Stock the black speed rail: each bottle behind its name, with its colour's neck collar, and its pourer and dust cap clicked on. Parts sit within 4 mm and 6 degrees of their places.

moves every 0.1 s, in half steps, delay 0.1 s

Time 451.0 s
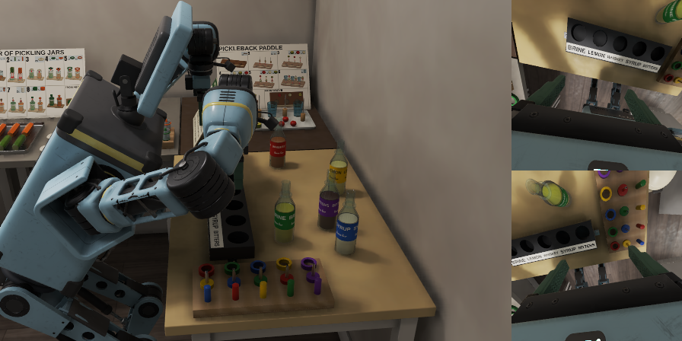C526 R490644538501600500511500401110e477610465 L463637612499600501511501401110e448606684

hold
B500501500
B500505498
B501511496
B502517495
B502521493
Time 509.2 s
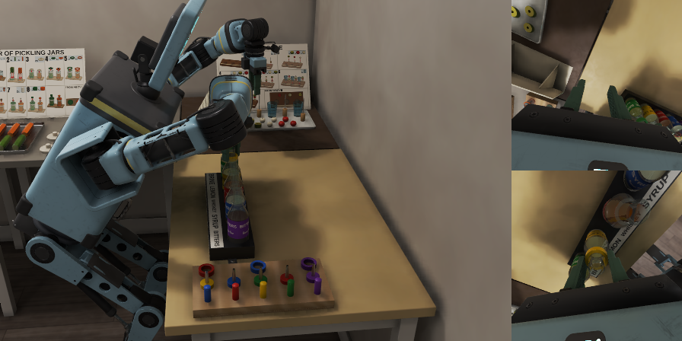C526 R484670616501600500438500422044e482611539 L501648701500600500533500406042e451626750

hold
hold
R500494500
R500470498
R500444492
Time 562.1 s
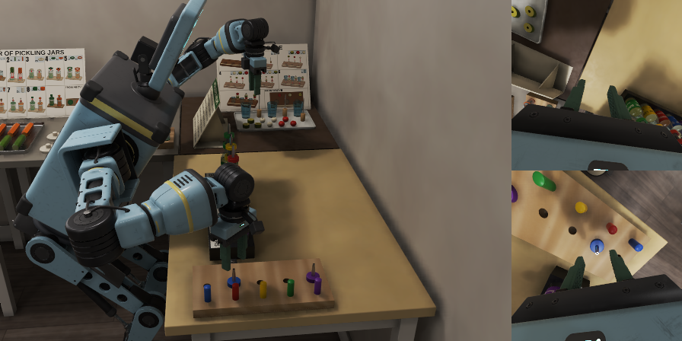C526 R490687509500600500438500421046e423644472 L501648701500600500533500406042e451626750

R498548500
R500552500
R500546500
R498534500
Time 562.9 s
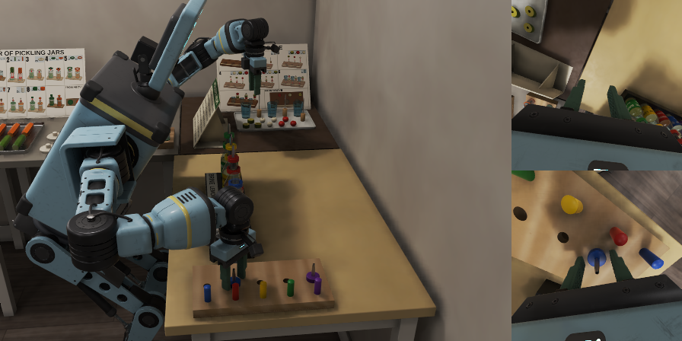C526 R489702509500600500438500421046e422646472 L501648701500600500533500406042e451626750

R500500500500500500460
R500500500500500500460
R500500500500500500460
R500500500500500500468
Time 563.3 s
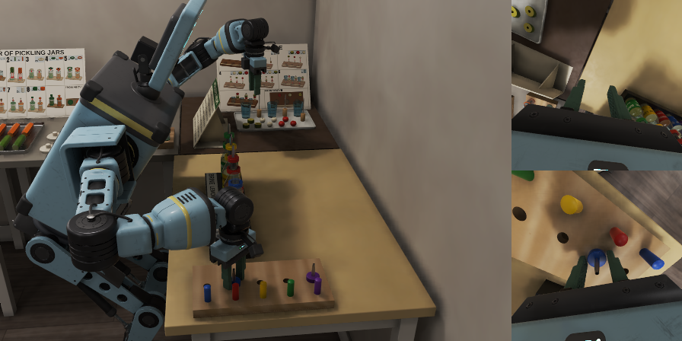C526 R489702509500600500438500421031e422646472 L501648701500600500533500406042e451626750

R500496500
R500474500
R501448504
R501430516
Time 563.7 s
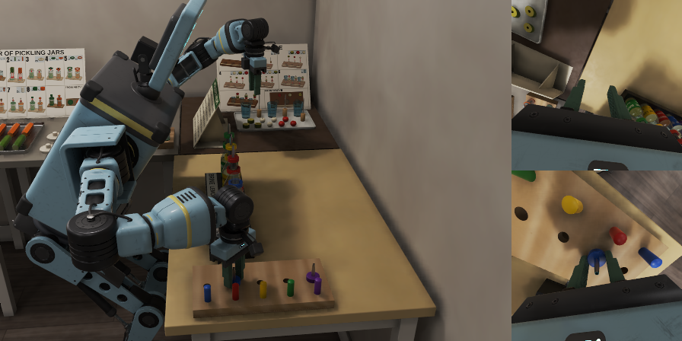C526 R489698509500600500438500421031e422645472 L501648701500600500533500406042e451626750

R501420533e524476505 Le500502500
R500414547
R499410555
R499414564
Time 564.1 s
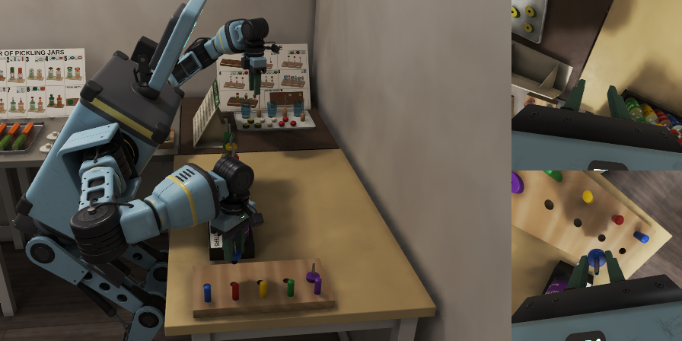C526 R489680517500600500438500421031e429639474 L501648701500600500533500406042e451626750

R500418569
R500424576
R499430582e560450534
R499440590e562448540
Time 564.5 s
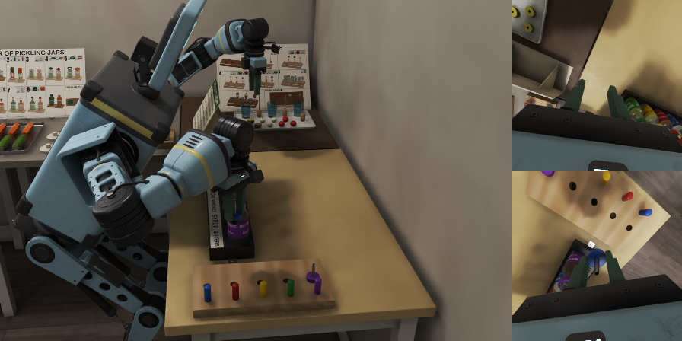C526 R489662532500600500438500421031e442630480 L501648701500600500533500406042e451626750

R500448596500502500500e560448544
R498462598e562454552
R499476600e559458555
R500490596
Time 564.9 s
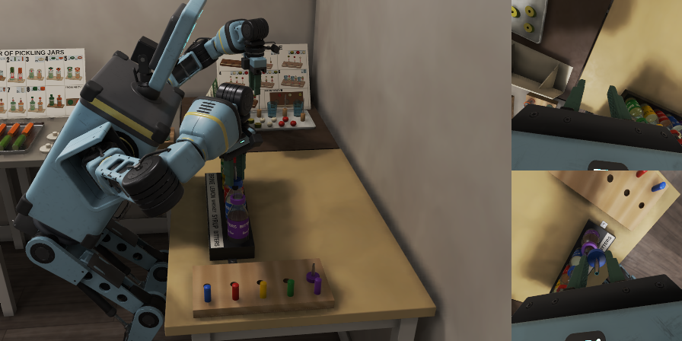C526 R489652554500600499438499422031e456620491 L501648701500600500533500406042e451627749

R498500588
R497510572
R499512555
R500508531
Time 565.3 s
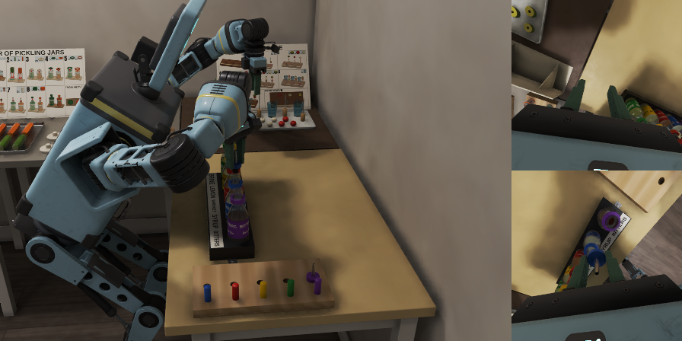C526 R488652571500600499438499422031e465616502 L501648701500600500533500406042e451627749

hold
hold
hold
R498508500
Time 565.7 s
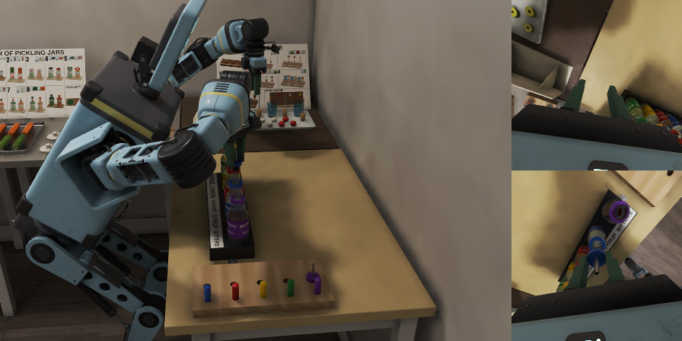C526 R488653574500600500438500422031e466616503 L501648701500600500533500406042e451627749

R498516500e496502493
R500522498e497502495
R500522498
R500524500
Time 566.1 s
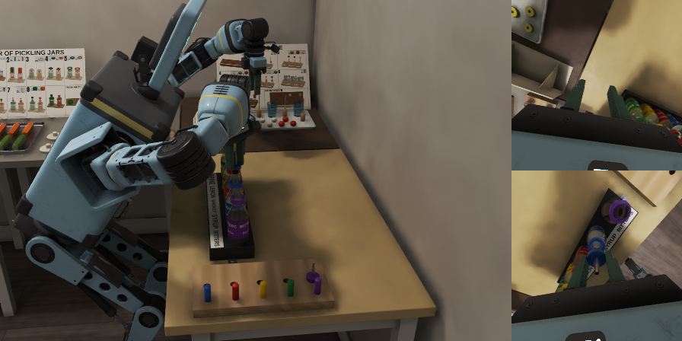C526 R488657574500600500438500422031e466617502 L501647701500600500533500406042e451626750

R500524500
R500522500
R500520500
R500522500500500502500
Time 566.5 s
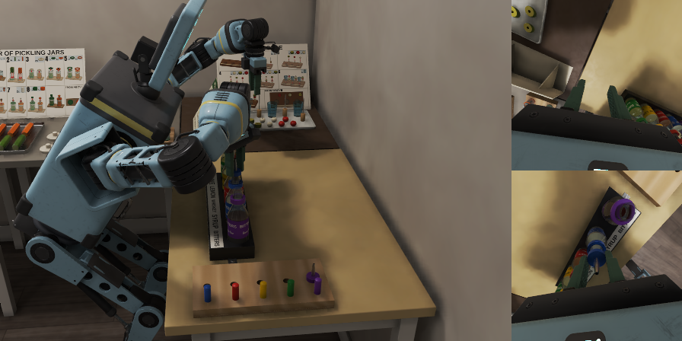C526 R488660574501600500438500422031e466619501 L500647701500600500533500406042e451626750

R500522500
R500512500
R500504500
R500502500
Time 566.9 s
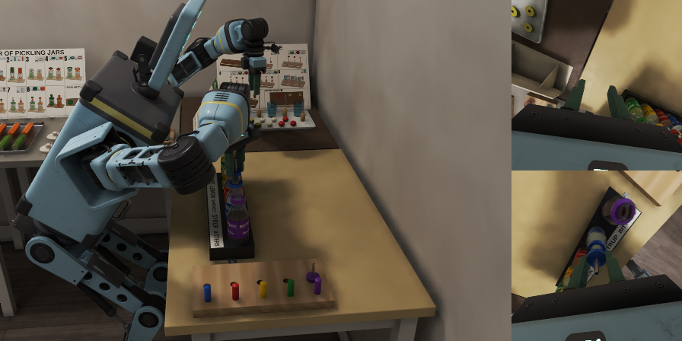C526 R488661574500600500438500422031e466619501 L500648701500600500533500406042e451626750

hold
hold
R500502498500500500515
hold
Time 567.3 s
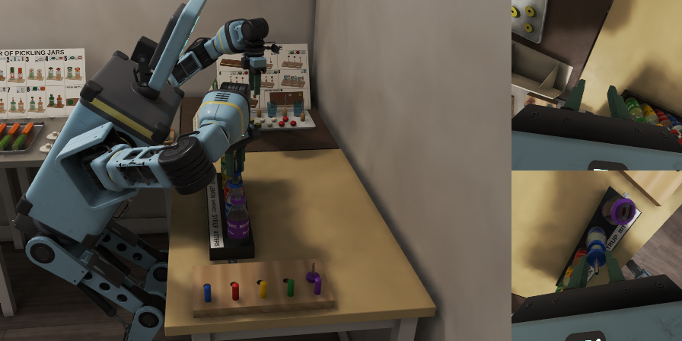C526 R488661574500600500438500422034e466619501 L501648701500600500533500406042e451626750

hold
hold
R500490500
R502476500
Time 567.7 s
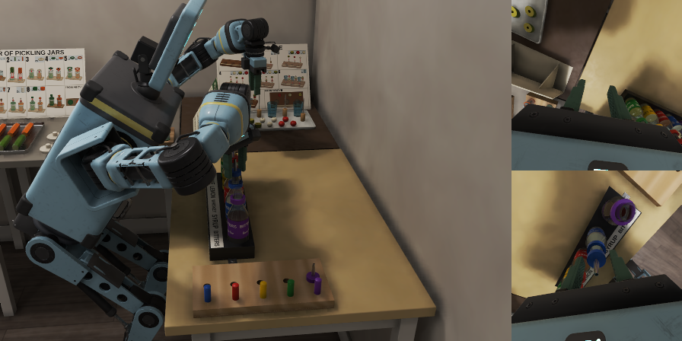C526 R488660574500600500438500422046e466619501 L501648701500600500533500406042e451626750

R512472487
R528480468
R542496448e483510477
R554512436e480516472
